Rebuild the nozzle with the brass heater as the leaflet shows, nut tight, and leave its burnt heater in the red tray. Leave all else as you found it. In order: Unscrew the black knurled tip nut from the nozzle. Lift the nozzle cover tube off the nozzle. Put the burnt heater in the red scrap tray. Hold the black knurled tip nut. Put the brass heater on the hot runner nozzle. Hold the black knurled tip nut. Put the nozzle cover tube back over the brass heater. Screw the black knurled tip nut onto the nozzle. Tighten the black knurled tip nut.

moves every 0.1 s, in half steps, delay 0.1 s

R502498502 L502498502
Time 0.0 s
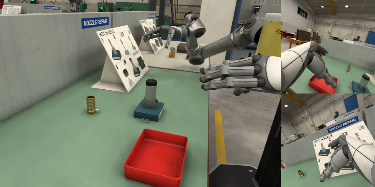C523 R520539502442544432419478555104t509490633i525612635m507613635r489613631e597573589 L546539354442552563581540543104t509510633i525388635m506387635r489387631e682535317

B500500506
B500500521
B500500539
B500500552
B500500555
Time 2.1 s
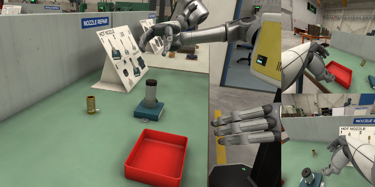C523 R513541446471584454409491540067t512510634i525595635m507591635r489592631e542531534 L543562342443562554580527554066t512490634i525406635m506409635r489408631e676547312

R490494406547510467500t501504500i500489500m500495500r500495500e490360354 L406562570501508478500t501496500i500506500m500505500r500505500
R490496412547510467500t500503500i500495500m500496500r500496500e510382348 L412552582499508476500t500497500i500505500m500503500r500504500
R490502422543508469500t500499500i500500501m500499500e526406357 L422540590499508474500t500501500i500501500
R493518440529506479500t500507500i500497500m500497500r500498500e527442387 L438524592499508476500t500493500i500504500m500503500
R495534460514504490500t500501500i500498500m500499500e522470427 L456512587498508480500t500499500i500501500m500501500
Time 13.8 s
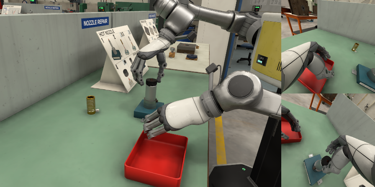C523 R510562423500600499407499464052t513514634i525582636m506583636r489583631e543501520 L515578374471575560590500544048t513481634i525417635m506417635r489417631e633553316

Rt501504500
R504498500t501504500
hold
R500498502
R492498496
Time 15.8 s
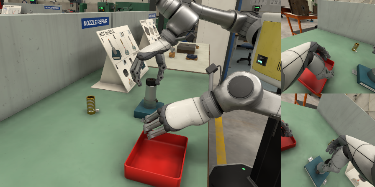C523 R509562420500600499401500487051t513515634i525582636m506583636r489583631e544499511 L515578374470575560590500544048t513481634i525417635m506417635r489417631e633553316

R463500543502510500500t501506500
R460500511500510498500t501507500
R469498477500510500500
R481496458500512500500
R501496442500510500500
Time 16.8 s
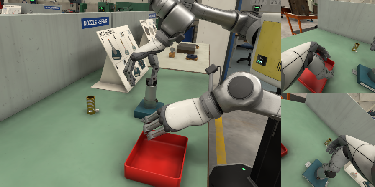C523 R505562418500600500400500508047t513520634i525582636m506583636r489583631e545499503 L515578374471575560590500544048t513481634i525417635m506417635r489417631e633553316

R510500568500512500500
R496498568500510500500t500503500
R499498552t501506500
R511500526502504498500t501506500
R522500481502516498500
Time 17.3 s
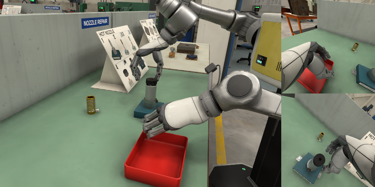C523 R507562432500600499401500515051t513516634i525582636m506583636r489583631e544498514 L515578375471575560590500544048t513481634i525417635m506417635r489417631e633553316

R527500445500530500500
R519500452500542500500
R506500482500552500500t500501500
R500500502500564500500
R502500506500574500500e524492421
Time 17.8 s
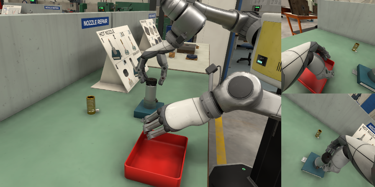C523 R511563424500600499413501549048t513519634i525582636m506583636r489583631e546499495 L515578374471575560590500544048t513481634i525417635m506417635r489417631e633553316

R504500502502578500500e536476415
R502496500502578502500e538484417
R502494500500568502500e530504429
R500496504500554500500
R502498506500530500500e513512468
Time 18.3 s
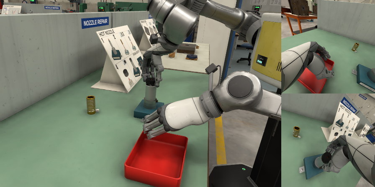C523 R511563424500600500462500592047t513519634i525582636m506583636r489583631e554497478 L515578374471575560590500544048t513481634i525417635m506417635r489417631e633553316

R502500504500510500500
hold
hold
hold
hold
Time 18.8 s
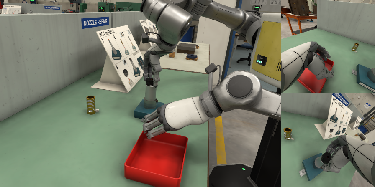C523 R511563424500600500470500595047t513519634i525582636m506583636r489583631e555497476 L515578374471575560590500544048t513481634i525417635m506417635r489417631e633553316

Rt501504500i500495500m501496500r500496500
Rt501505500i500493500m501494500r500495500
Rt501505500i500493500m500494500r500495500
Rt501504500i500493499m500494499r500495500
Rt501504500i500498499m500494499r500495500
Rt500499500m500494500r500495500
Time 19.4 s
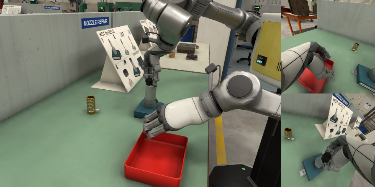C523 R511563424500600500470500595036t514524634i525575636m506576636r489577631e555497476 L515578374471575560590500544048t513481634i525417635m506417635r489417631e633553316

Rt501508498i499494499m500498499r500494500
Rt501516496i499489498m500497498
R502498502500486500500t502519496i499489498m500496498
R502496502500462500500t501517496
R502496504500436500500t501516496i499489497m500494498r500499500
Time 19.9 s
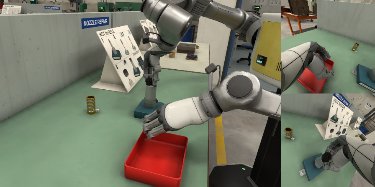C523 R511563424500600500463500593033t514526634i525574636m507575635r489569631e554495479 L515578374471575560590500544048t513481634i525417635m506417635r489417631e633553316

R502496504500416500500t501517496i499488497
R502496504500406500500t501520495i499487497m500493498
R502494504498404500500t502523494i498486496
R502494504498404500500t502524493i498485496m500493498
R502494504500402500500t502524494
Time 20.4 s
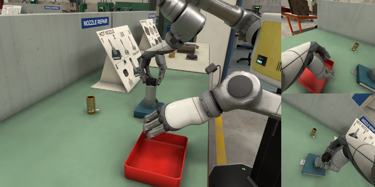C523 R511563424500600500408500539032t514526634i525573636m507574635r489568631e550485498 L515578374471575560590500544048t513481634i525417635m506417635r489417631e633553316

R502494504500402500500t502524494
R502494504498402500500t502524494
R500494504498404498500t502523493
R500494504498404498500t502523493
R500492504498410500500t502523493m500492497
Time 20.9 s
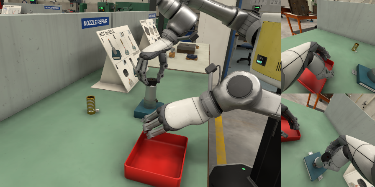C523 R512563424500600501412501453032t515526634i525574636m507575636r489568631e546490522 L515578374471575560590500544048t513481634i525417635m506417635r489417631e633553316

R500492504496422500500t502523493 L502498502
R498496504496448500500t502523493
R498500504498476498500t502523493
Rt502523493
Rt502523493
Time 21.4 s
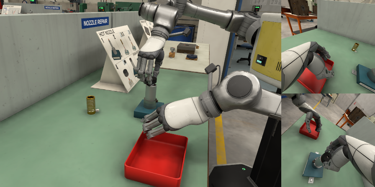C523 R511562424500600500445500417032t515526634i526574636m507575635r489568631e543500529 L515578374471575560590500544048t513481634i525417635m506417635r489417631e633553316

Rt502523493
Rt502523493
R502494502t502523493 L502496506
R502478502t502523493 L504490520500496500500
R504460502t502523493 L505482538500494500500
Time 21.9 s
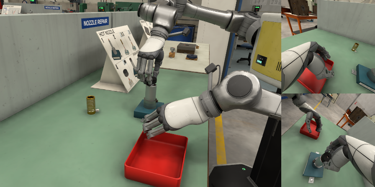C523 R511560424500600500444500417032t515527634i526574636m507575635r489568631e544499529 L515578376470575559589500545048t513481634i525417635m506417635r489417631e632553317

R504444510t502523493 L508472562500490500500
R504440518498502500500t502523493 L512464584500486500500
R503456522494510496500t502523493 L512456598498484500500
R501476524490520492500t502523493 L511454604498484500500
R501492530488526490500t502522494 L509454606500482500500
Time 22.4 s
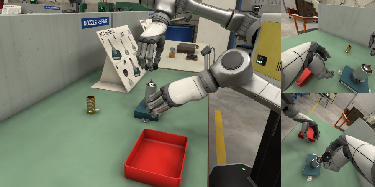C523 R512549428503600496438499421032t515527634i526574636m507575635r489568631e545494534 L517568396463575555583500556048t513481634i525417635m506417635r489417631e618561325

R501496536486530488500t502522494e509490536 L510458600500484500500
R505500540484532488500t502523493 L506470588500486500500
R507500542484532488500t502523493 L500486570500490498500e433506554
R507502544484532488500t502523494 L493506554e455508541
R505504544486532488500t502522494 L487518540498498500500
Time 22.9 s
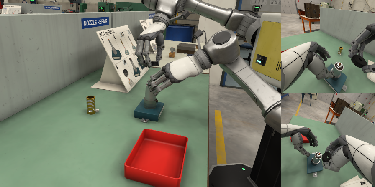C523 R513550437511597480418497442032t515527634i526574636m507575635r489568631e549491546 L517563416457575551576500565048t513481634i525417635m506417635r489417631e600565339

R505504542486532488500t502522494 L485526530
R505504542486532488500t502523493 L483530526
R507504544484532490500t502523493 L485530522
R509504544482532494500t502523493 L490524516
R509504544480532498500t502523494 L496512510
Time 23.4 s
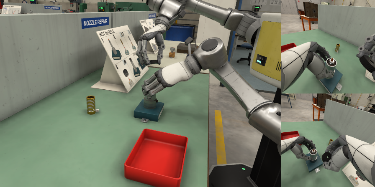C523 R513551448511592463405499469032t515526634i526574636m507574635r489568631e554491558 L512571423457575550576500565048t513481634i525417635m506417635r489417631e597569345

R509504542480532500500t502522494 L500502504
R509504542482532498500t502522494
R509504542482532498500t502523493
R507506542482532498500t502523493
R509506540482532498500t502523494
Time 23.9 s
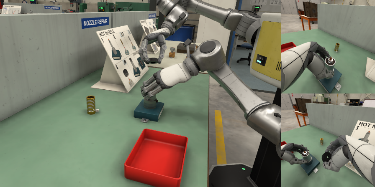C523 R514552459499583445400498499032t515526634i526574636m507574635r489568631e559493570 L512571423457575550576500565048t513481634i525417635m506417635r489417631e596570346

R509504536484530498500t502522494
R507502532486526500500t502522494
R505502522488518500500t502523494e508506514
R506502514492512500500t502523494
R504500506t502523493
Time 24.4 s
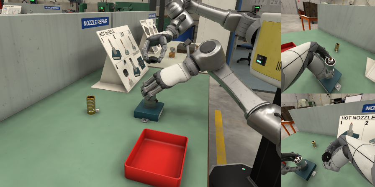C523 R515553465488576436402500518032t515526634i526574636m507574635r489568631e562495575 L512571423457575550576500565048t513481634i525417635m506417635r489417631e596570346

Rt502523493
Rt502523493
Rt502523494
Rt502522494
Rt502522494
R504498498t502523493
R504498496t502523493 L502498498
Rt502523494
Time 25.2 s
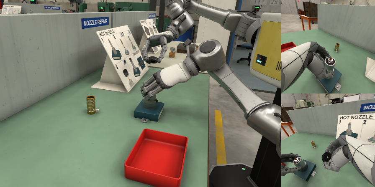C523 R515553466487576436402500520032t515526634i526574636m507574635r489568631e562495575 L512571423457575550576500565048t513481634i525417635m506417635r489417631e597570346

Rt502522494i498484495
Rt502522494
Rt502523493
Rt502523493 Lt501497500i500503500m500504500r500504500
Rt502523493 Lt501495500i500505500m500505500r500505500
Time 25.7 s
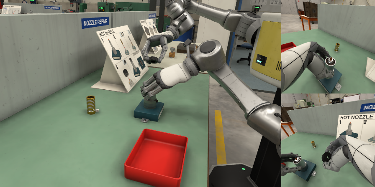C523 R515553465487576436402500520031t515526634i526573636m507574635r489568631e562495575 L512571423457575550576500565048t513481634i525417635m506417635r489417631e597570346

Rt502523494 Lm500505500r500505500
Rt502523494 Lt501496500i500505500m500505500r500505500
Rt502523494 Lt501497500i500504500m500505500r500505500
Rt502523494 Lt500501500i500504500m500505500r500505500
Rt502523494 Li500504500m500500499r500505500
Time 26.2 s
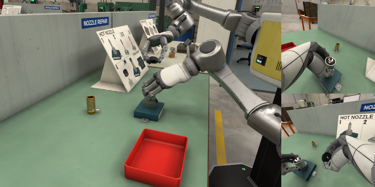C523 R515553465487576436402500520032t515526634i526573635m507574635r489568631e562495575 L512571423457575550576500565035t514476634i525424635m506425636r489426631e597570346

Rt502523494 Lt500499500i501500500m500501500r500504500
Rt502523494 L502498500t501490498i500502499m500502499
Rt502524494 Lt502484497i499506498m500505499
Rt502524494 L502488500t501483496i499508498
Rt502523494 L502470500t501485497i499509498m500506498
